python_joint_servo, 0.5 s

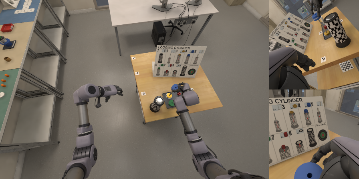R joints -6 16 103 -7 -60 81, 489 -396 1069, 41 28 -87, 47 -88 -6, 33, tips 14 13 124, 23 77 125, 5 45 62, -12 43 55, -28 41 51. L joints 19 2 85 -143 91 113, 495 80 1104, 0 0 -100, -31 95 0, 96, tips 15 12 123, 26 -105 124, 5 -106 125, -16 -106 122, -40 -102 103. Torso joints 712. Base. Head -11 66. Camera 218 -12 1802, 40 -8 -91, -20 -98 0
right.servo_j([-0.100, 0.283, 1.805, -0.125, -1.050, 1.417])
right.gripper.move(0.033)
right.move_thumb(0.014, 0.013, 0.124)
right.move_index(0.023, 0.077, 0.125)
right.move_middle(0.005, 0.045, 0.062)
right.move_ring(-0.012, 0.043, 0.055)
right.move_little(-0.028, 0.041, 0.051)
left.servo_j([0.326, 0.032, 1.491, -2.500, 1.584, 1.969])
left.gripper.move(0.096)
left.move_thumb(0.015, 0.012, 0.123)
left.move_index(0.026, -0.105, 0.124)
left.move_middle(0.005, -0.106, 0.125)
left.move_ring(-0.016, -0.106, 0.122)
left.move_little(-0.040, -0.102, 0.103)
torso.move(0.712)
base.move(0.000, 0.000, 0.000)
head.move(-0.198, 1.149)

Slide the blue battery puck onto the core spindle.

right.servo_j([-0.098, 0.250, 1.675, -0.165, -0.921, 1.433])
right.gripper.move(0.018)
right.move_thumb(0.020, 0.043, 0.118)
right.move_index(0.020, 0.048, 0.117)
